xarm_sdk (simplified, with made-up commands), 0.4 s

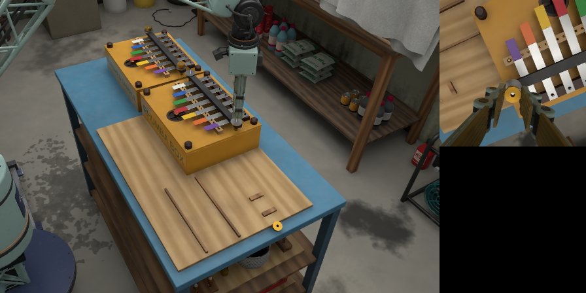R 851 -303 210, -1 0 -100, 53 85 -1, 29. Base. Camera 206 -1215 1072, 39 62 -68, 86 -51 3
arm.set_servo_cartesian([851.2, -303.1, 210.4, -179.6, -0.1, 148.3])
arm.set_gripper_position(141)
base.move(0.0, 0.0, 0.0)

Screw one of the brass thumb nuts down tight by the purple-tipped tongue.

arm.set_servo_cartesian([850.8, -302.3, 206.8, -180.1, -0.1, 148.4])
arm.set_gripper_position(105)
base.move(0.0, 0.2, 0.0)
